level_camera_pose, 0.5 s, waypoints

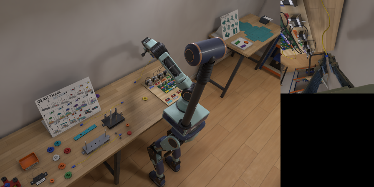R 235 1168 1679, 34 79 51, -83 -1 56, 11. Base. Camera 1384, 7 71 70, 100 -9 0
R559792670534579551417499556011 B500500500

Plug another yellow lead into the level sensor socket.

R537754648526582551411500546000
